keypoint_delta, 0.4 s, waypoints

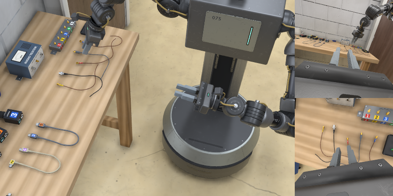R -245 1258 1192, -40 91 -9, -14 3 99, 21. L 121 1242 969, -96 -15 25, 25 3 97, 24. Camera 1358, 0 80 60, 100 0 0

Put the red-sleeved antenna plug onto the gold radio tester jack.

R503516486495502518506499519 L483508509502494501501496502
